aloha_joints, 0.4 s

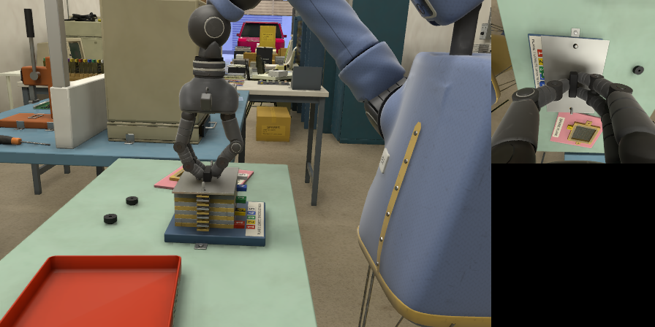R joints 143 20 -113 127 -57 37 -159, 522 14 123, 1 0 -100, 100 -4 1, 9, tips 0 -16 175, 15 15 177, -15 15 177. Torso joints 463. Base. Camera 455 829 379, -1 -96 -29, -100 0 3
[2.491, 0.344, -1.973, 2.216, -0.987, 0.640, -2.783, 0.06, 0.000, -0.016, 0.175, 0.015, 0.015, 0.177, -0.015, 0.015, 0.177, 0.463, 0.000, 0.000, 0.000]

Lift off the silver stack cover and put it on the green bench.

[2.516, 0.350, -1.959, 2.196, -1.004, 0.684, -2.800, 0.00, 0.000, 0.009, 0.162, 0.015, -0.006, 0.168, -0.015, -0.006, 0.168, 0.463, 0.000, 0.000, 0.000]
